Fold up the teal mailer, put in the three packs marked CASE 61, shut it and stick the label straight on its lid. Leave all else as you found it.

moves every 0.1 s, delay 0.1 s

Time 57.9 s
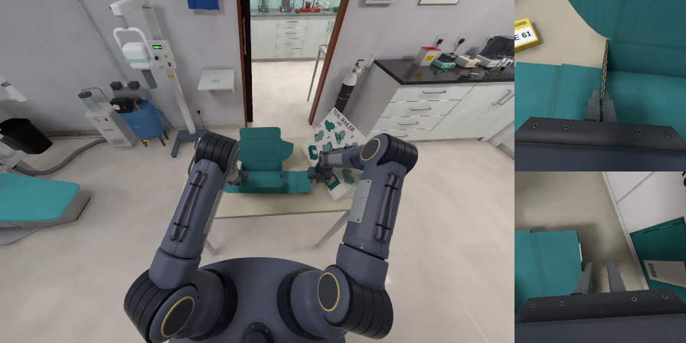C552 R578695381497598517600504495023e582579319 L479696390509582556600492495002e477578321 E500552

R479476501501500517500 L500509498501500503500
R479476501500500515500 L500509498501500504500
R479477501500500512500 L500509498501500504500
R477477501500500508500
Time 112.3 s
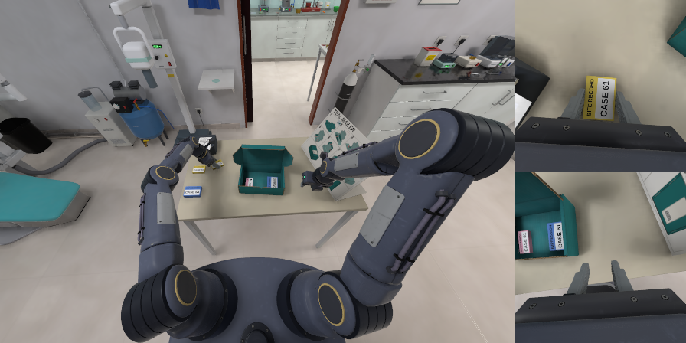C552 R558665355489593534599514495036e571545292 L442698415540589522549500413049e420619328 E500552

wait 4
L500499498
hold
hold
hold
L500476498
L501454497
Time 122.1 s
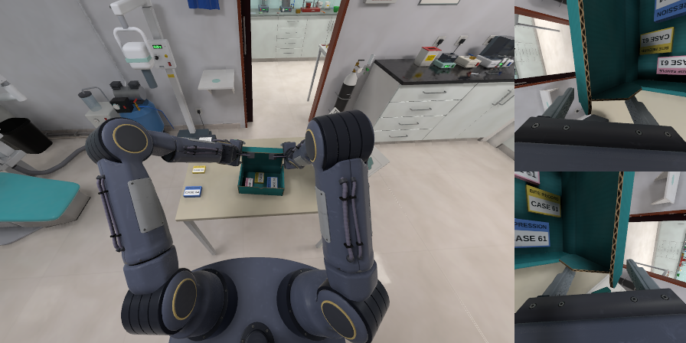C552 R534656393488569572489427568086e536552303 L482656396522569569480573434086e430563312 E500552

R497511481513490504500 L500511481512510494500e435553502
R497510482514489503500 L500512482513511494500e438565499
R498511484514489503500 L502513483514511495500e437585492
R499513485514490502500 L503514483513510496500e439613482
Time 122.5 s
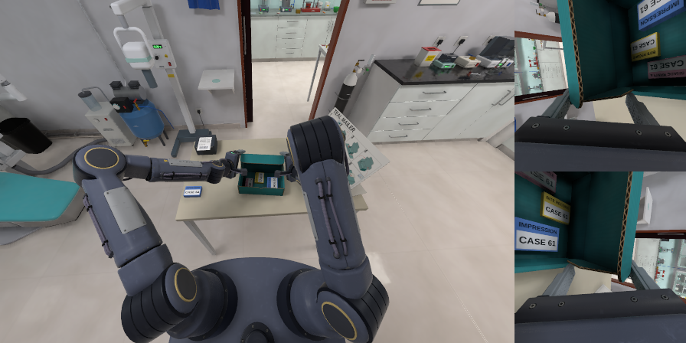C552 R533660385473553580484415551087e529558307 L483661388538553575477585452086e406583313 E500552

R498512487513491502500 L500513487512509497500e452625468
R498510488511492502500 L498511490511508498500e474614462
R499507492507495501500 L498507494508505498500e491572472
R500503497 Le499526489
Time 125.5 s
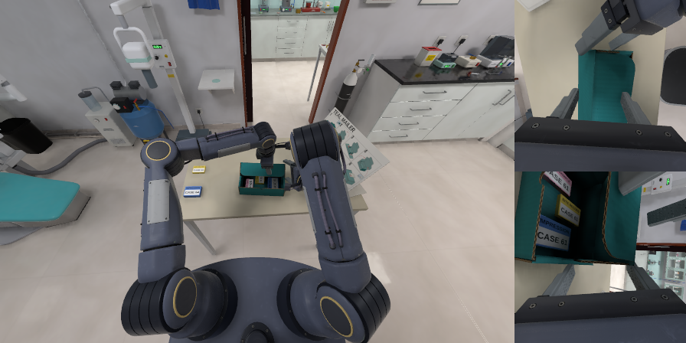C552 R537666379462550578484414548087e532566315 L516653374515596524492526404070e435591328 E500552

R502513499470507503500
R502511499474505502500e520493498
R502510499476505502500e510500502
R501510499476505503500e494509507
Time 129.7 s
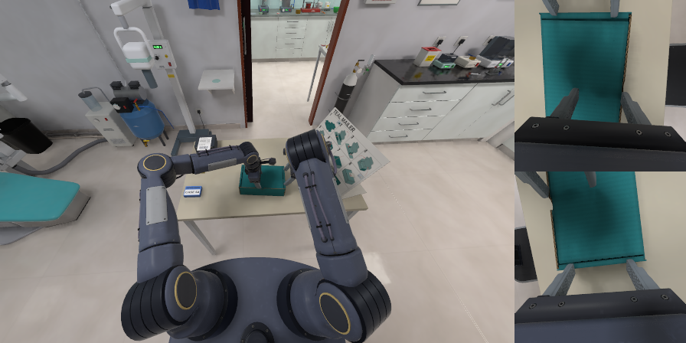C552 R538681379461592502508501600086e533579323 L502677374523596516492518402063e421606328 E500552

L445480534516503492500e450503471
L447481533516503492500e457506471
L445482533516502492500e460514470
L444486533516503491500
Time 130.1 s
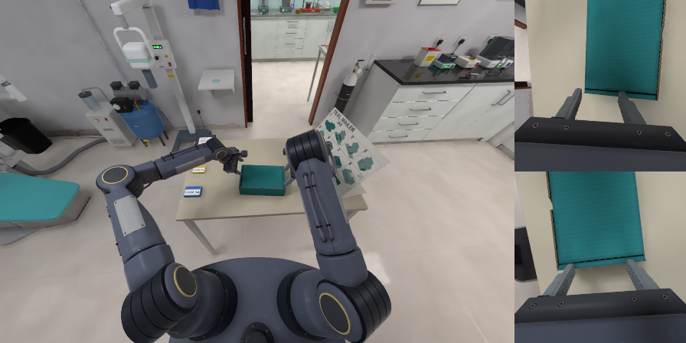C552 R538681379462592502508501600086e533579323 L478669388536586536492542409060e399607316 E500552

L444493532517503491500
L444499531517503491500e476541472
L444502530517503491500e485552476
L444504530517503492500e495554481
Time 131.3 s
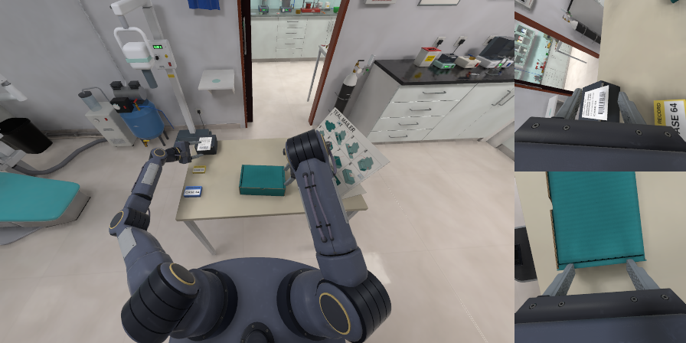C552 R538681379462592502508501600086e533579323 L423670421560542568504584446060e392645303 E500552

L502499500
hold
L502498500
hold
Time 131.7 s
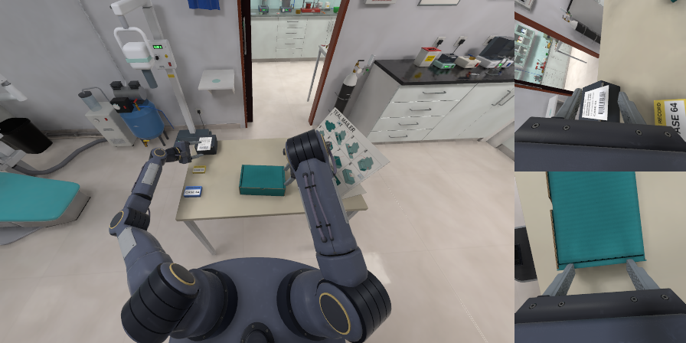C552 R538681379462592502508501600086e533579323 L424670421560542568504584446060e392645303 E500552

L502499500
hold
hold
hold
L498508513500501500500
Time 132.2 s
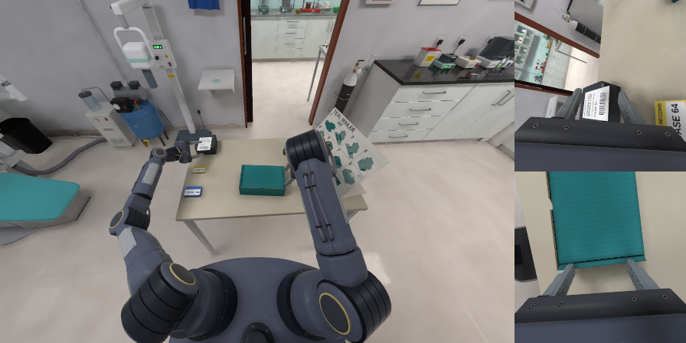C552 R538681379462592502508501600086e533579323 L424670421560542568504584446060e392645303 E500552

L496517526500502500500
L498518526
L499513519
L500507510500500500500
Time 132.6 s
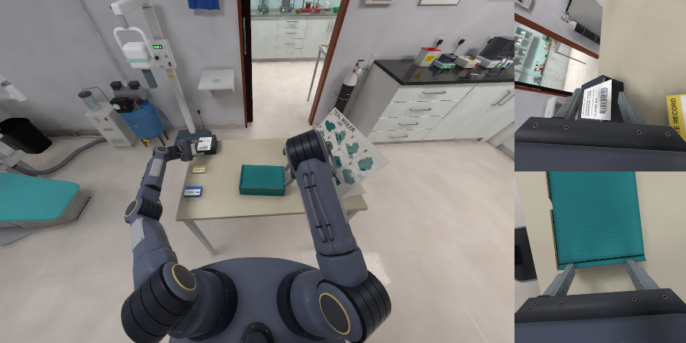C552 R538681379462592502508501600086e533579323 L423675429562542567503584446060e403643314 E500552

hold
hold
hold
hold
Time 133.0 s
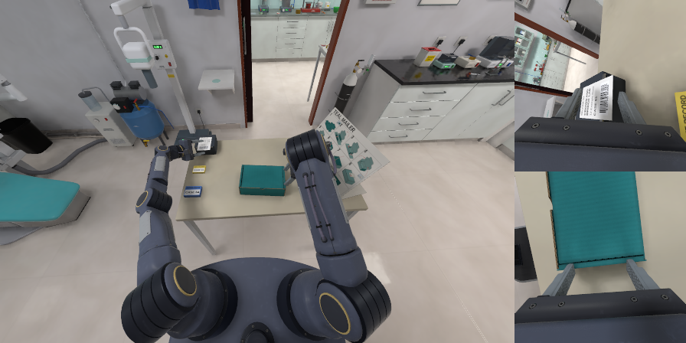C552 R538681379462592502508501600086e533579323 L422677432562541567503584446060e410640319 E500552

hold
hold
L500499498
hold
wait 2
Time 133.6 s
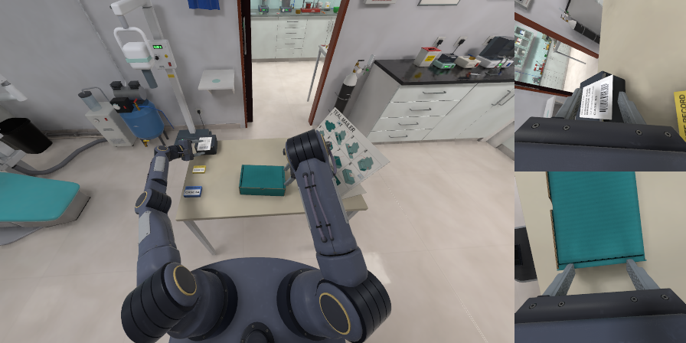C552 R538681379462592502508501600086e533579323 L422677432562542567503584445060e409640318 E500552

L501500500500500500460
L501500500500500500460
L501499499500500500460
hold
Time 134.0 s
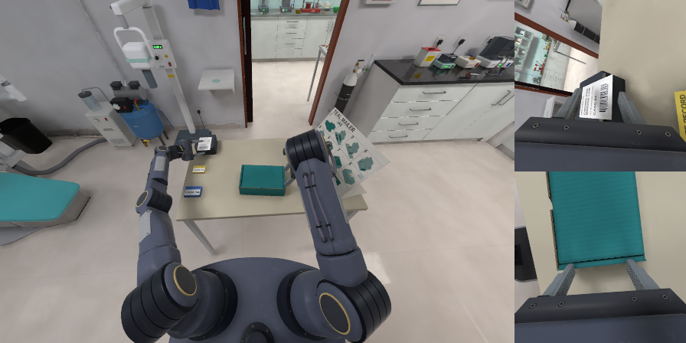C552 R538681379462592502508501600086e533579323 L422677432562542567503584445054e410640319 E500552

L501499499500500500460
L501499499500500500468
hold
hold
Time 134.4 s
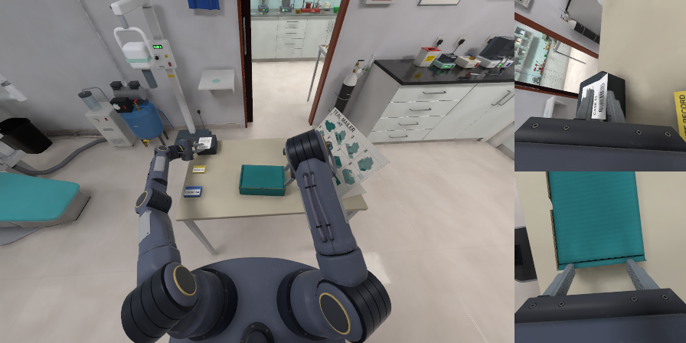C552 R538681379462592502508501600086e533579323 L422677432562542567503584445020e409640319 E500552

hold
hold
hold
hold
hold
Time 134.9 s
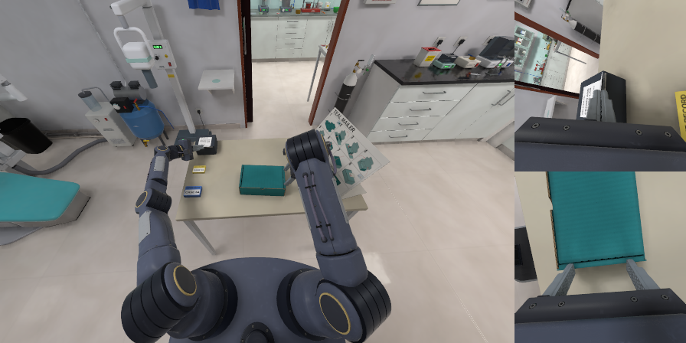C552 R538681379462592502508501600086e533579323 L422677432562541567503584446000e409640319 E500552

hold
R498497499502500499460 L501487495
R497485501503500499460 L501472492
R491476509509500498460 L501459489
R487475517515500496500 L503453489e479488488
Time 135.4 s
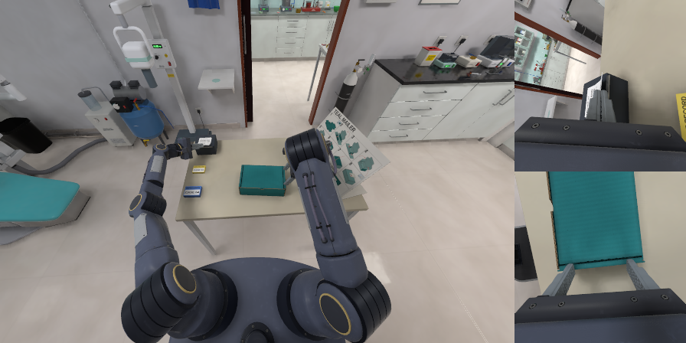C552 R537679379462593503508500600087e532576320 L422672430561542567503584445000e403640314 E500552

R484477523518499496460 L507451489e482486489
R485481524518499496460 L515453487e482485489
R491488515511500497460 L533470479500501500500e481493483
R498496504504500499460 L548489472500502500500e483502481
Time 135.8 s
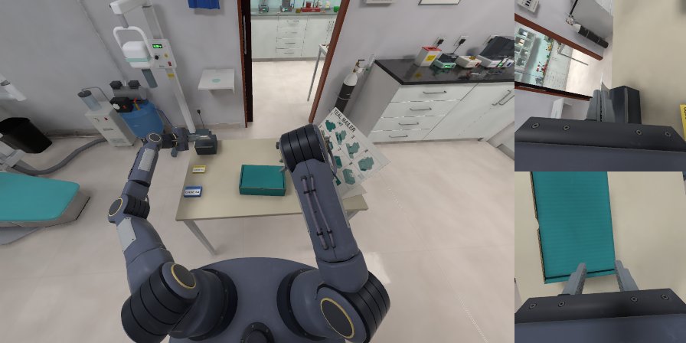C552 R531669388468591525506476597047e527569314 L425651426561542567503584445000e394634308 E500552

R502500500501500500460 L554500469501503500500e487505484
R501500499500500500465 L557502467e489501487
L556502467500502500500e491494491
L556502468500502500500e495490497
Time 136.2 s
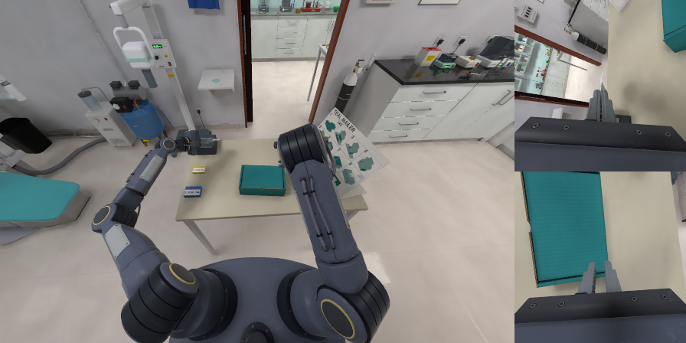C552 R530668389469591528506473596007e526568314 L447650413563542566501584446000e386634300 E500552

L556502468500503500500
L557503468
L554503469500502500500e504472511
L556502467e510481515
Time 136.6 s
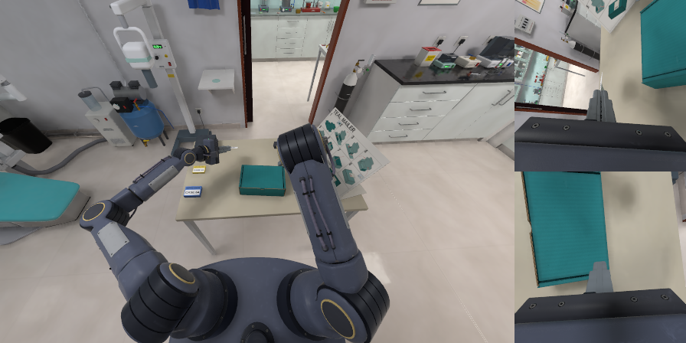C552 R530668389469591528506473596000e526568314 L470651400565542564499584446000e385626300 E500552

L555502468499502500500e514503516
L556502468499503499500e519525517
L554503469
L553502472500501500500
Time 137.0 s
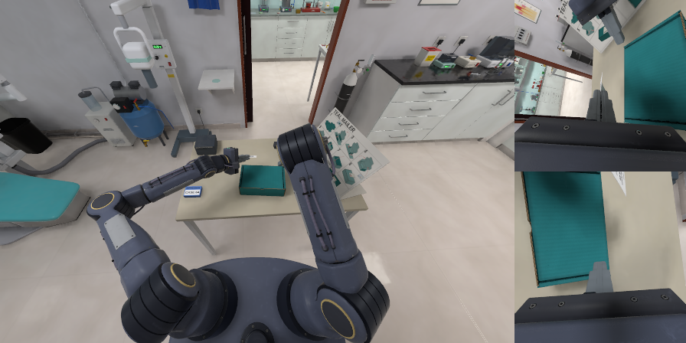C552 R530668389469591528506473596000e526568314 L494653386567542561498584445000e390626306 E500552

R501499499 L541504491501501500500
L528508510
L513506512
hold
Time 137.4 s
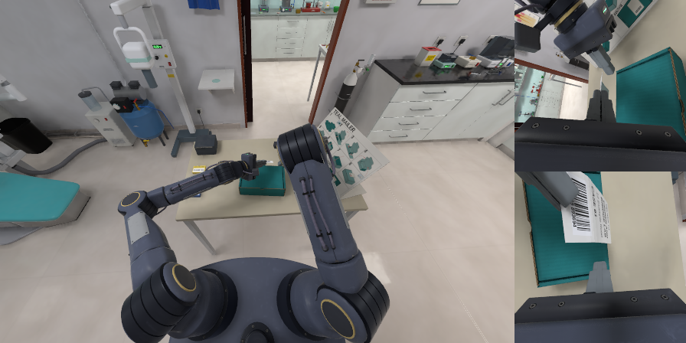C552 R530668389469591528506473596000e526568314 L512655382568541561497584446000e401636314 E500552

hold
hold
hold
hold
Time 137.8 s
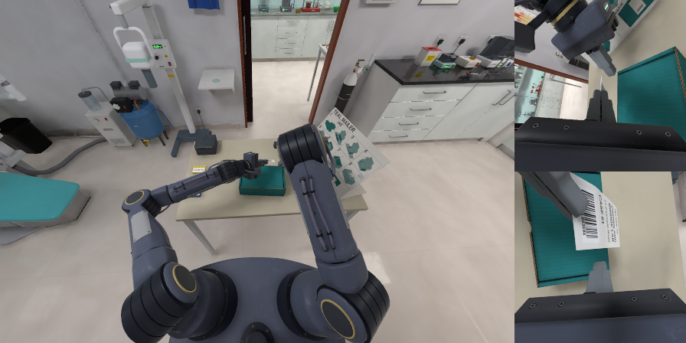C552 R530668389469591528506473596000e526568314 L513655383568541560497584446000e402637315 E500552

hold
R501500499 L500500500
hold
hold
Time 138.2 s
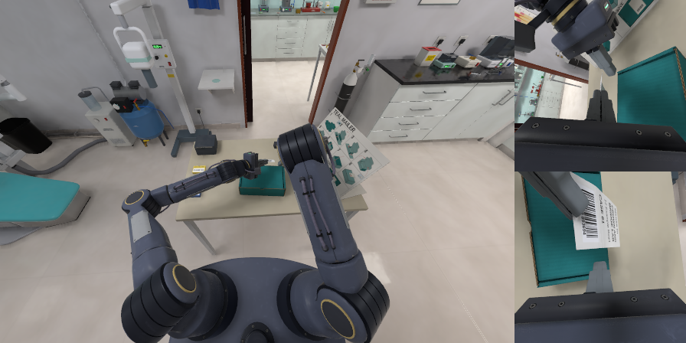C552 R530668389469591528506473596000e526568314 L513655383568541560497584446000e402636315 E500552

R501499499
hold
L500503496
R499499499501499500500 L499511491500499500500
R497500499 L499518485
R495500499 L500519480e498527487
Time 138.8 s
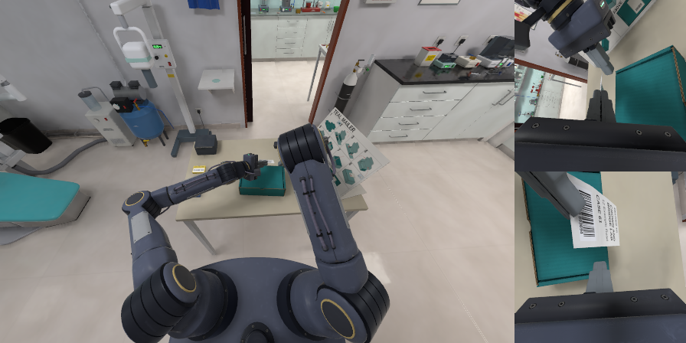C552 R530668389469591528505472596000e526568314 L512658382568541561497584446000e402639314 E500552

R489502499 L499520478
R479505500 L499523479
R470508500 L500524483
R466511501 L500523488
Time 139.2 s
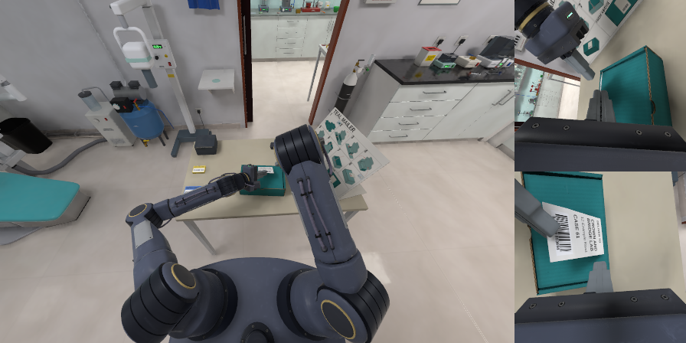C552 R525670390469591528505472596000e523569314 L512667374568541561498584446000e400650307 E500552

R469513501 L500519492
R477515500 L501515496
R486514500 L501509498
R495513499
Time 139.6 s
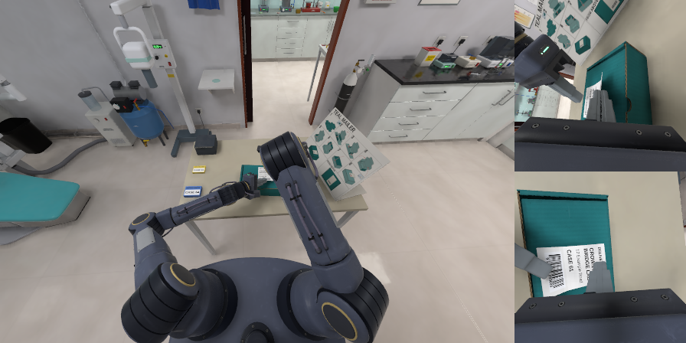C552 R512676390469591528505472596000e516574313 L512676370568541561498584446000e401658303 E500552

R501510499 L501500499
R502507499
R501504499
R501504499
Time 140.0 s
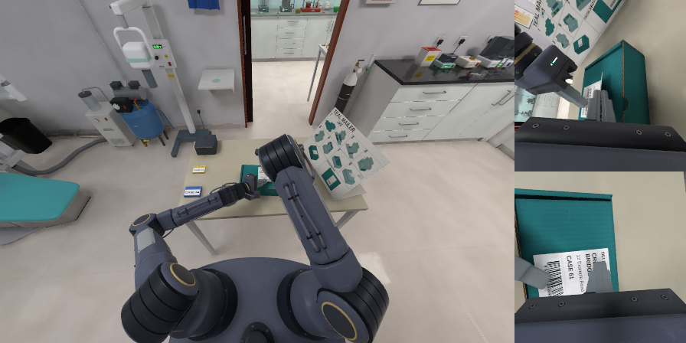C552 R511680391469591528505472596000e516577315 L512677370568541561498584446000e401658302 E500552

hold
hold
L500499499500500500513
hold
hold
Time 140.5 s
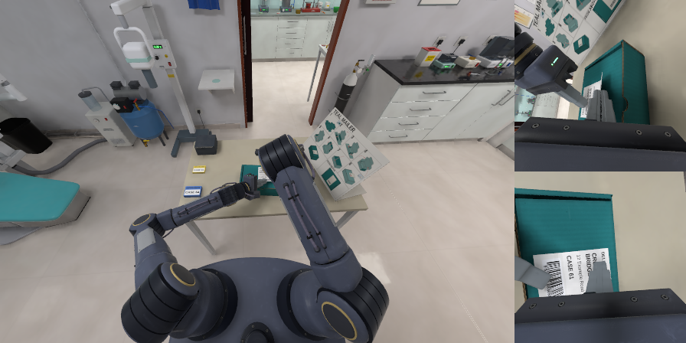C552 R511680391469591528505472596000e516577315 L512677370568541561498584446000e401658303 E500552

hold
hold
hold
hold
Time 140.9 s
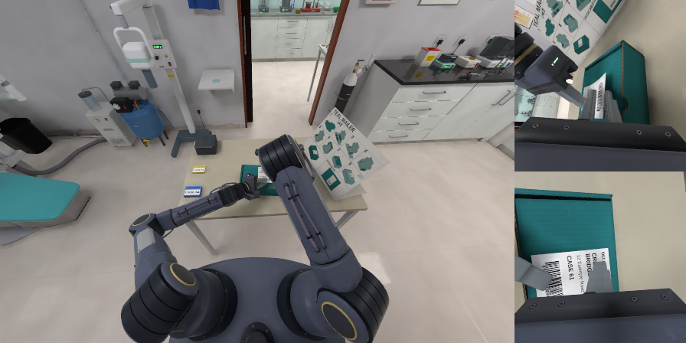C552 R510680391469591528505472596000e516577315 L512677370568541561498584446013e401658303 E500552

L500499495
L500497489
L500496483
L498493478
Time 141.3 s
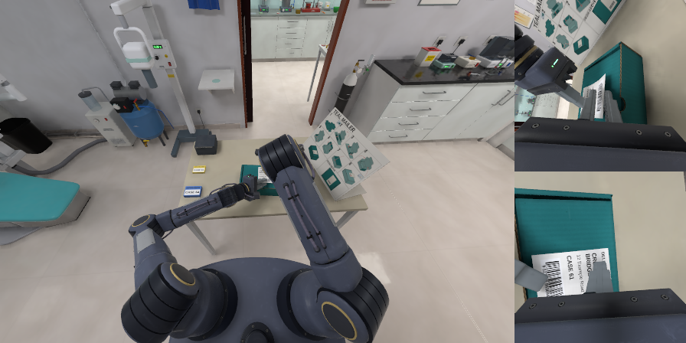C552 R511680391469591528505472596000e516577315 L512676368568541561498584446013e401659302 E500552

L491488475
R501502499 L482482476
R501498498 L471479482e472481482
R501494494 L465480490e468473480
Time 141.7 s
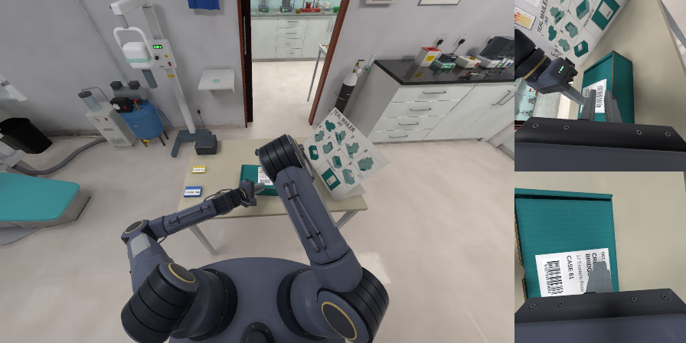C552 R511680391469591528505472596000e516577315 L507671358568541561498584446013e395658296 E500552

R500493480 L462480492
R499495469 L462480492
R499503476 L462480492
R501510491 L466482493
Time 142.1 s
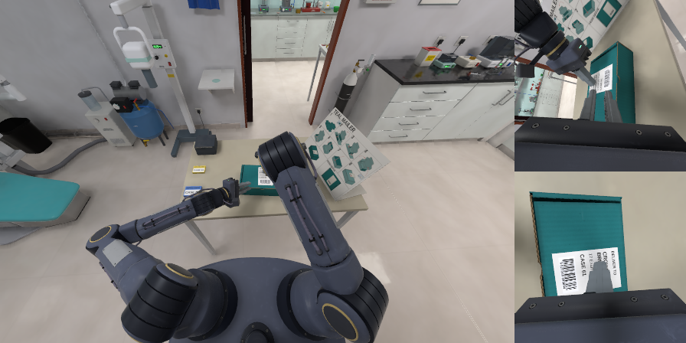C552 R510678383469591528505472596000e516571311 L491663354568541561498584446013e380644286 E500552

L479489497
L493496499
R501497499
R501493495
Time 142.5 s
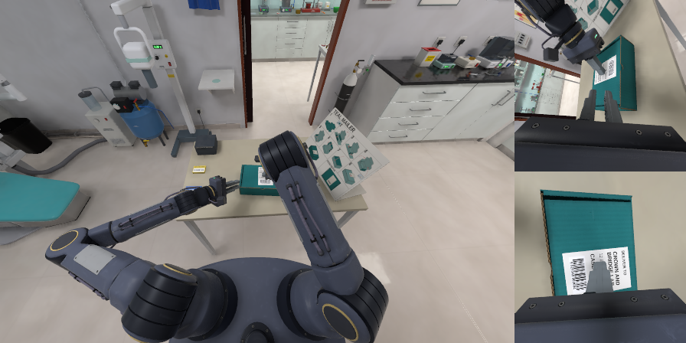C552 R510680381468591528505472596000e516571311 L481658353568541561498584446013e373631279 E500552

R500492480
R500495467
R500504475
R501511491
